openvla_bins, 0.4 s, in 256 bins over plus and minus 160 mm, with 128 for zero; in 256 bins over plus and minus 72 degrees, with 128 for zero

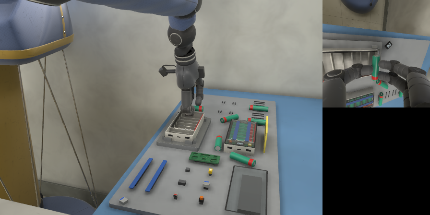R 102 0 1029, 18 76 62, 28 -64 71, 11, tips 0 -19 159, 15 14 160, -15 14 160. Base. Camera 433, 0 -93 -36

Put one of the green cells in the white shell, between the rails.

128 130 129 128 128 128 0 128 128 128 128 128 128 128 128 128 128 128 128
